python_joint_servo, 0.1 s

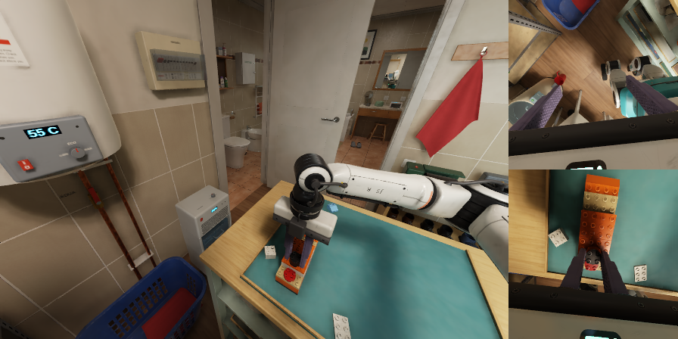R joints 78 56 -74 121 -92 98 118, 386 -229 79, 0 0 -100, -81 -59 0, 30. L joints 12 121 34 125 -37 103 -132, 232 293 324, 0 0 -100, 0 -100 0, 128. Torso joints 363. Base. Head -20 29. Camera 156 -31 500, 83 -29 -48, -34 -94 0
right.servo_j([1.370, 0.976, -1.299, 2.107, -1.614, 1.718, 2.055])
right.gripper.move(0.030)
left.servo_j([0.207, 2.118, 0.591, 2.180, -0.638, 1.803, -2.298])
left.gripper.move(0.128)
torso.move(0.363)
base.move(0.000, 0.000, 0.000)
head.move(-0.342, 0.499)

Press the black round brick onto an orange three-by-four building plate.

right.gripper.move(0.041)
head.move(-0.340, 0.499)
